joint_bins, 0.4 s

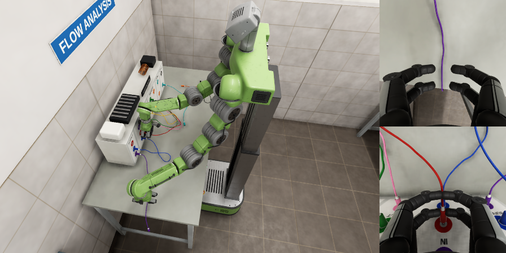R joints -32 25 29 43 140 115 83, 553 90 114, 6 1 -100, -1 100 1, 0, tips 19 -6 132, 18 4 132, -18 11 130, -18 -11 130. L joints 43 15 26 53 144 125 101, 444 496 61, 2 -16 -99, -99 -12 0, 26, tips 19 21 131, 18 -21 131, -18 -21 130, -18 21 131. Torso joints 847. Base. Camera 124 901 1284, 11 -62 -78, -98 -18 0

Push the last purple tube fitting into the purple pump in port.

127 129 127 128 127 124 131 0 128 128 128 128 128 128 128 128 128 128 128 128 128 129 128 128 128 128 128 52 128 128 128 128 128 128 128 128 128 128 128 128 128 128 128 128
